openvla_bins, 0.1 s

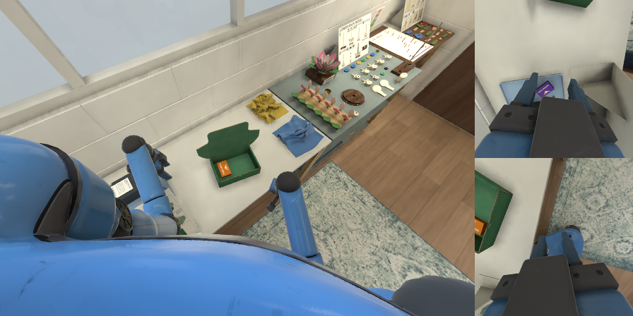R 185 154 810, 9 33 94, 90 38 -22, 32. L -327 60 855, 20 47 86, 32 80 -51, 62. Base. Head 13 60. Camera 962, 0 -50 -87

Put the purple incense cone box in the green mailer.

128 128 128 128 128 128 87 111 131 133 127 140 145 169 128 128 128 128 128
